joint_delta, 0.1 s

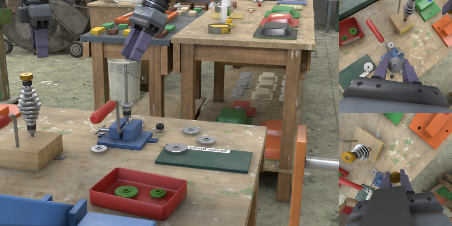R joints 102 62 -125 127 -67 -9 -161, 346 -304 233, 0 0 -100, -73 -68 0, 27. L joints 69 13 -97 123 -73 -50 -35, 315 -66 232, 36 -36 -86, -71 -71 0, 40. Torso joints 628. Base. Camera 1508 345 513, -91 -24 -33, -25 97 0

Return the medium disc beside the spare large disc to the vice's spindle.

R500501500500500500500473 L525465479469522517509461 B500500500
